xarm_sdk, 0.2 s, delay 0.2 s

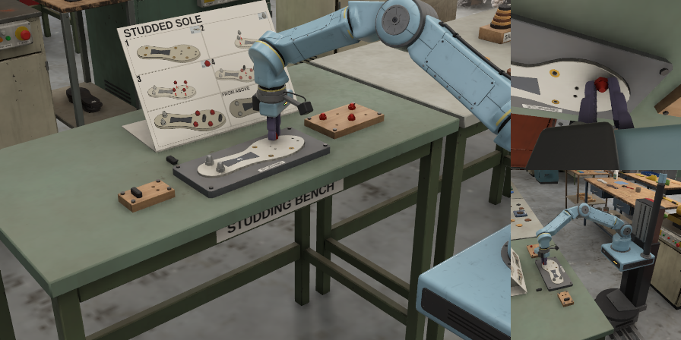R 719 97 919, 0 0 -100, 46 -89 0, 16. Base. Camera -480 1065 1608, 71 -54 -45, -62 -79 -3
arm.set_servo_cartesian([718.7, 96.8, 919.4, 179.8, 0.1, 27.2])
arm.set_gripper_position(183)
base.move(0.0, 0.0, 0.0)

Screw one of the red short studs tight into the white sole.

arm.set_servo_cartesian([725.4, 96.9, 919.3, 179.9, 0.1, -21.8])
arm.set_gripper_position(0)
base.move(0.0, 0.1, 0.0)
